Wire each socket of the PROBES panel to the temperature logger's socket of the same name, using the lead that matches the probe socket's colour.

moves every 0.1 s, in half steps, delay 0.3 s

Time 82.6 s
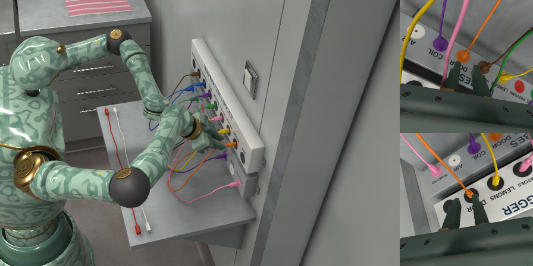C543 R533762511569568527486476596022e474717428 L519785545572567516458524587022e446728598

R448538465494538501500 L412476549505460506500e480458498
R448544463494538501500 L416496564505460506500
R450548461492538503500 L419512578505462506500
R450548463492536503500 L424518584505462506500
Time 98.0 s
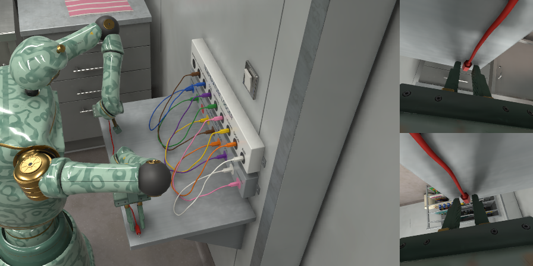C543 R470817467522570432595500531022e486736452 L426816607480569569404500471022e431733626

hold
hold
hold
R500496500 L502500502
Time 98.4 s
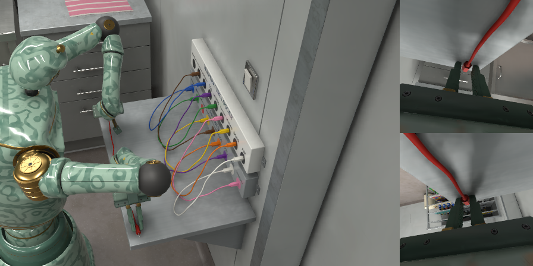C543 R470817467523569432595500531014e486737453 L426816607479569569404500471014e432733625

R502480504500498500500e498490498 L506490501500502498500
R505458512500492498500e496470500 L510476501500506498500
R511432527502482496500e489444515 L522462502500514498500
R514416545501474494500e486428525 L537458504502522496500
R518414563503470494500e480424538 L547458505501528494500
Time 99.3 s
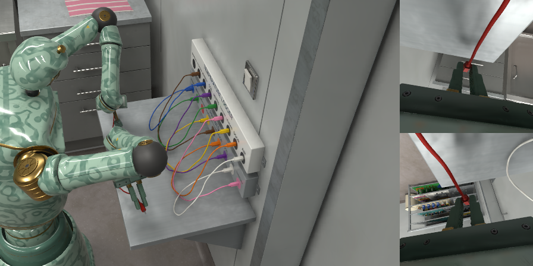C543 R474798478539570440587495550013e483723457 L435807608494570571401503488013e430724624

R514466601505466493500 L549458507499528494500
R512474605506468495500 L549456507499528494500
R512478607506468495500 L549456509499530494500
R512480607506468495500e485494548 L549458509499530494500
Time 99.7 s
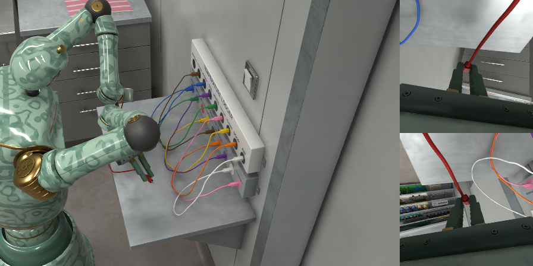C543 R478787498555569453571490569013e477711468 L446798610512569571401507510013e426714623

R512480605508468495500e484498544 L547458507499530494500
R512480605508468497500e486502540 L547456507499530494500
R512480605508468497500e489506535 L545456510500530496500
R512480607508468497500e489506535 L545456510500528496500e453498531
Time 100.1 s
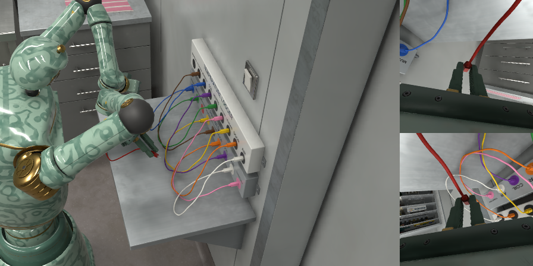C543 R481782520566569470553485583013e473708480 L456789611529569566405511531013e418707625

R514480607508468497500e489508533 L543458508497528494500e452514539
R514480607508468497500 L543458508497528494500e452530547
R514482607508466497500 L545458510498530496500e454538547
R520488605508466497500 L545458510498530496500e458532538
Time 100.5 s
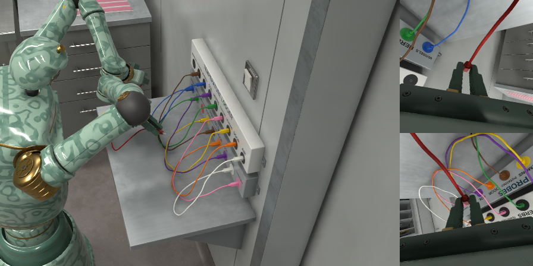C543 R484778543572568489533480592013e470708488 L466781613544569557414514550013e408704631

R526496598510466499500 L545458510498530496500e463532532
R538514585510466499500 L545462510498528496500e472536527
R553532567510466501500 L547468511498528496500
R563548548508468501500 L549474511496530496500
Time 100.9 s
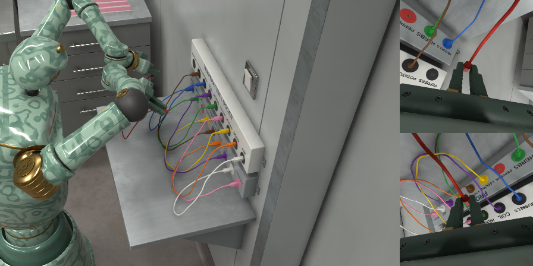C543 R487775565574567509511476596013e468712495 L476772614558569544428518567013e399710639

R566554534508470499500 L549480511496530496500
R563560526506472499500 L550486513496530496500
R561560524506474501500 L550494515496530496500
R551554529504482502500 L550502515496528496500
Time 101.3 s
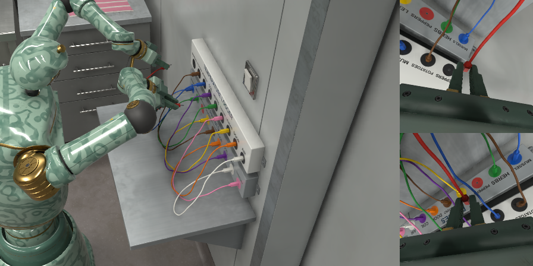C543 R498782578569567530488470595013e473722495 L486766616567568529444521580013e393717644

R538544535504488502500 L546508514498526498500
R522532538 L535508513498520498500
R511522533 L525508508498514498500
R506512520 L512504503
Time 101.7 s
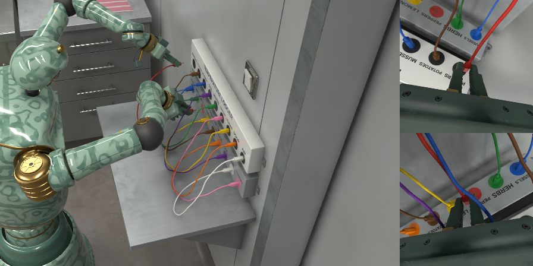C543 R509793585563566542474467591013e478735492 L497765619573567512463525589013e393722646

hold
R500500498 L498498498500500500500
L498498498
hold
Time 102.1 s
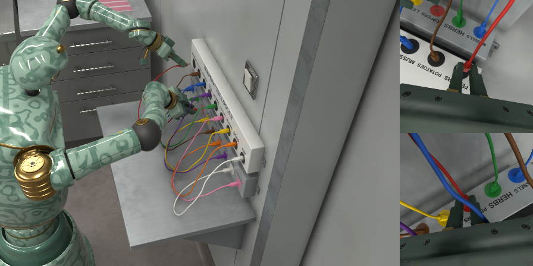C543 R512797591562565544472466590013e476741497 L502766621574567505471526592013e395724647

hold
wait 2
L498498498
hold
hold
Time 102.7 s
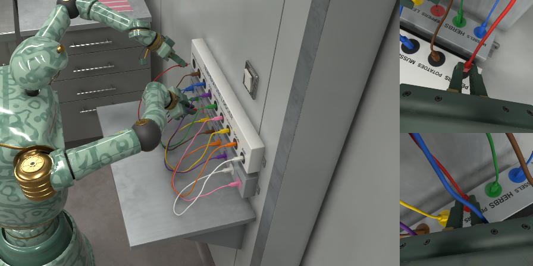C543 R511798591562565544473466590013e476741497 L502766620574567504471526592013e395724647

hold
R500498500 L502498498
R504498504 L506498497
R509500505500498500500 L510498497500502500500
R508500503 L510498499
R508498501 L510498499
R508498501 L510498501
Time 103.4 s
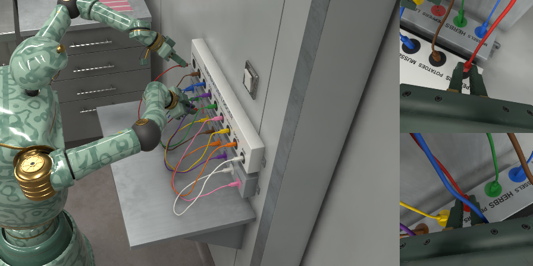C543 R512797591562565544472466590013e476741497 L503766620574567504471526592013e396724646

R508498503 L510498503
R508498503 L508498503
R508498503 L508498501
R508498503 L510498501
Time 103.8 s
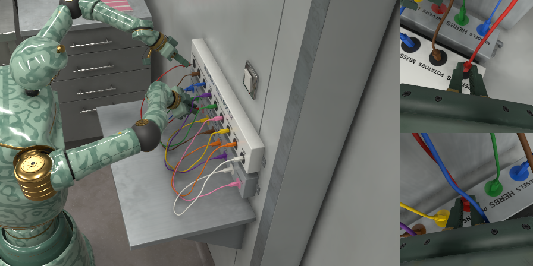C543 R514798592561565544472466590013e476742498 L505766620574567504472526592013e398724646

R511498505 L512500503500502500500
R513498505 L515500505
R513498505 L514500503
R515500505 L515500505
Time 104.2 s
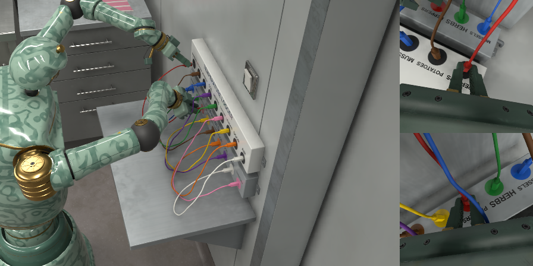C543 R516798592561566544472466590013e476743499 L507766621574567504471526592013e399723645

R517500506 L518500504
R519500506 L521500506
R519500506 L523502508
R521500506 L523502508
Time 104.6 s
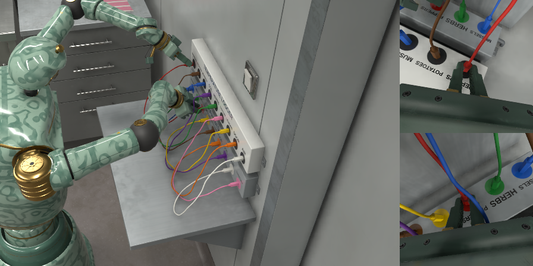C543 R517798593561566544472466590013e475744499 L508766621573568503472526592013e400723644

R523500508
L523502508
hold
hold
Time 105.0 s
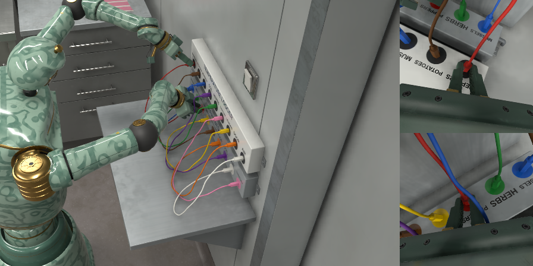C543 R517798593561566544472466590013e475744500 L509766622573568503472526592013e402724644

R510500503 L508502503
R498500500502500496510 L498502498502498496510
R496500498502500498509 L496502498500498498509
L496500498500500498500
hold
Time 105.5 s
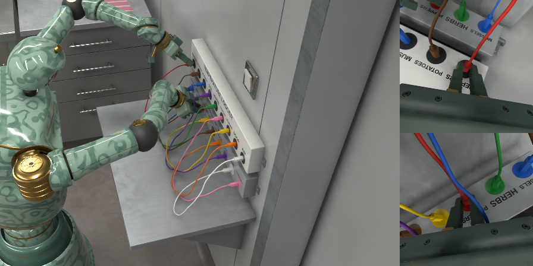C543 R517798593561566544472466590013e475744499 L509766622573568503472526592013e401724644

R496496498 L496496498
R487486491 L490492497
R476472480496500500500 L480482498500500502500
R457454468492500501500 L464468498503500506503
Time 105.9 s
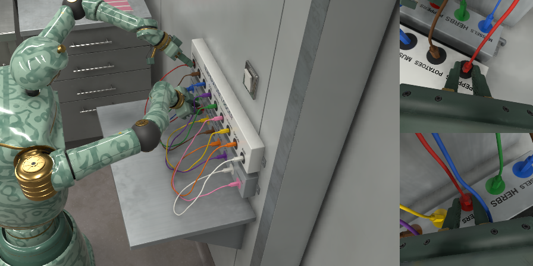C543 R517798593561565544472466590022e476743499 L509766621574567503472526592022e400724645

R442440459488498503500 L451460497505502508510
R435432454486498503500 L439460494505502510500e458478504
R433430452484498506505 L431466495505502512512e454476502
R435428452484498506500 L427470495505502512500e452490507
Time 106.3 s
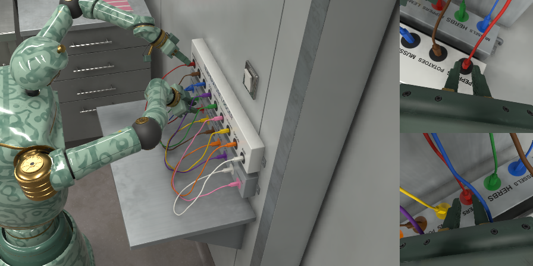C543 R512793589561567543472468590022e477737496 L505763621573568504472525593025e397722645

R437426452482498506516e485434473 L423476495505500512515e455506510
R441422453482498506500 L421480494507500513500e455514512
R447420453484498506522 L423484493507502513512e461516510
R455416452484500506500 L427484495505502512500e463516508
